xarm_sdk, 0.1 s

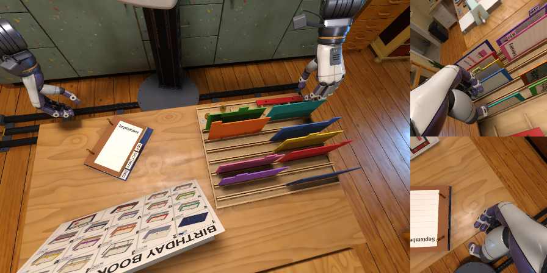R 528 -153 102, -16 59 -79, 67 -52 -53, 31, tips 15 24 124, 21 70 125, 4 70 125, -13 71 121, -27 73 109. L 427 566 214, -3 -1 -100, -93 -37 3, 26, tips 15 -26 124, 21 -67 125, 4 -68 125, -13 -68 122, -28 -70 109. Base. Camera 815 268 656, -40 3 -92, -11 99 8
right.set_servo_cartesian([528.5, -152.7, 102.3, -146.3, -18.3, 40.6])
right.set_gripper_position(274)
right.move_thumb(15.1, 24.0, 124.1)
right.move_index(20.9, 69.5, 125.0)
right.move_middle(3.9, 70.3, 125.1)
right.move_ring(-12.6, 70.6, 121.4)
right.move_little(-27.4, 72.7, 109.0)
left.set_servo_cartesian([427.0, 566.4, 213.6, 178.0, -0.1, -68.5])
left.set_gripper_position(230)
left.move_thumb(15.3, -26.4, 124.3)
left.move_index(21.1, -67.3, 125.3)
left.move_middle(4.3, -67.5, 125.2)
left.move_ring(-12.8, -67.9, 121.9)
left.move_little(-28.0, -70.0, 109.1)
base.move(0.0, 0.0, 0.0)

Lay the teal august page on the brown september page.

right.set_servo_cartesian([528.8, -152.7, 102.0, -146.2, -18.3, 40.6])
right.set_gripper_position(273)
right.move_thumb(15.1, 24.1, 124.1)
right.move_index(20.9, 69.6, 124.8)
right.move_little(-27.3, 72.7, 109.0)
left.set_servo_cartesian([415.9, 594.4, 191.6, 179.6, -0.1, -72.0])
left.set_gripper_position(233)
left.move_thumb(15.4, -26.6, 124.4)
left.move_index(21.1, -67.1, 125.3)
left.move_middle(4.0, -68.3, 125.8)
left.move_little(-28.0, -70.2, 109.1)
